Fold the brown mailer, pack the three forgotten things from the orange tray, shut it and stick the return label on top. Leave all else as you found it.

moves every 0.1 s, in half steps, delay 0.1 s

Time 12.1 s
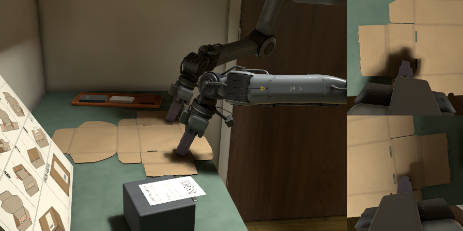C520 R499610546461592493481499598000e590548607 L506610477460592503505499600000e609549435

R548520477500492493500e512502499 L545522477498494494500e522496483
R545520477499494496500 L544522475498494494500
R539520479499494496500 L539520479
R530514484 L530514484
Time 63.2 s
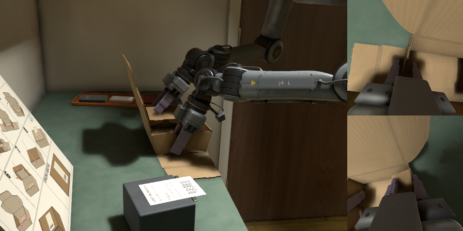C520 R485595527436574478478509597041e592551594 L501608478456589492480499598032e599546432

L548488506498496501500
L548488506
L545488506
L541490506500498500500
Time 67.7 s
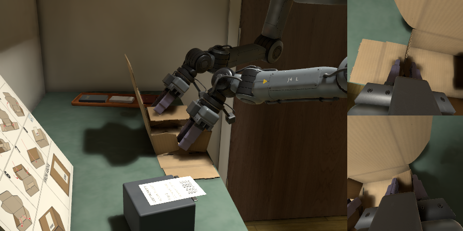C520 R485595527436574478478509597040e592551594 L505604478441580488479499598029e593538418

hold
hold
L501500502500502500497
hold
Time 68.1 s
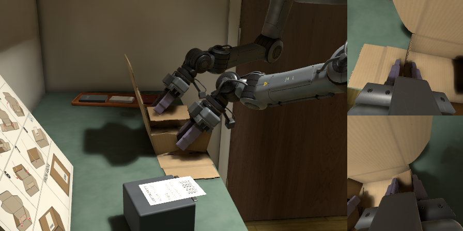C520 R485595527436574478478509597040e592551594 L503603477434574486479500598029e589535416

L500500500500500500500
hold
L501500502500500500497
hold
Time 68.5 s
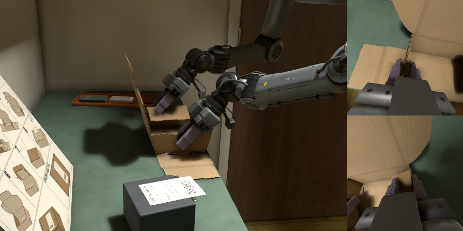C520 R485595527436574478478509597040e592551594 L503603477434574486480500598026e589535416

L500502500500500500497
L500502500
L503500501500500500497
hold
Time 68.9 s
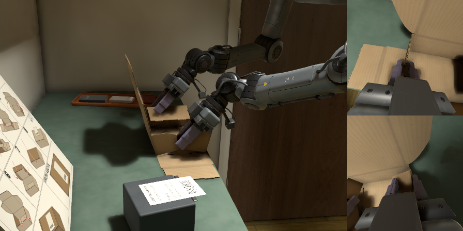C520 R485595527436574478478509597040e592551594 L503603477434574486480500598020e589535416

L500500500500500500497
hold
L500500500500500500497
hold
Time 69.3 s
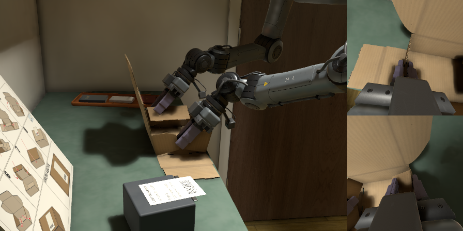C520 R485595527436574478478509597040e592551594 L503603477434574486480500598014e589535416

L500500500500500500497
hold
L502500499500500500497
L502500499
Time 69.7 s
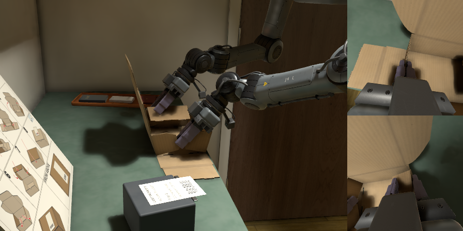C520 R485595527436574478478509597040e592551594 L503603477434574486479500598007e589535416

hold
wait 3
L501502502502502499500
L502508503503502493500
L502514503505500487500
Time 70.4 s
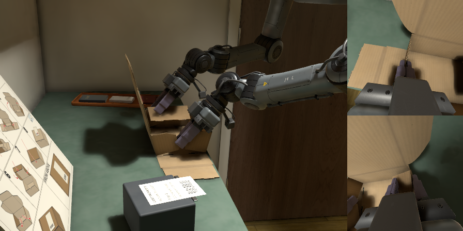C520 R485595527436574478478509597040e592551594 L503603477434574486479500598006e589535416

L504516502506500484500
L507518503503502483500
L507518503503502483500
L506518501504500485500
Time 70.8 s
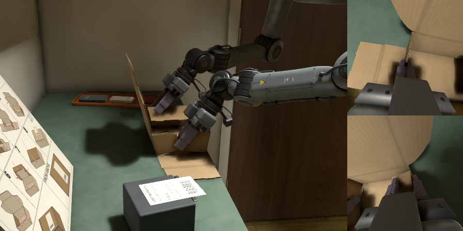C520 R485595527436574478478509597040e592551594 L503606478443581488479500598006e594539420

L506520501504500485500
L507520500503502486500
L506518498502502489500
hold
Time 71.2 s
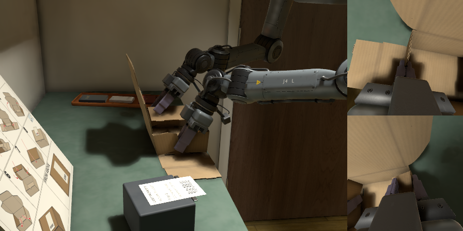C520 R485595527436574478478509597040e592551594 L503608478451587490479499598006e598543425

hold
L503500501500500500500
hold
hold
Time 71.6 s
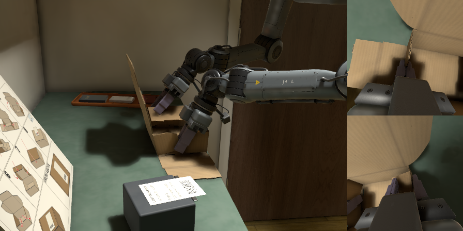C520 R485595527436574478478509597040e592551594 L504608478453588490479500598006e598544426

hold
hold
L500500500500500500520
hold
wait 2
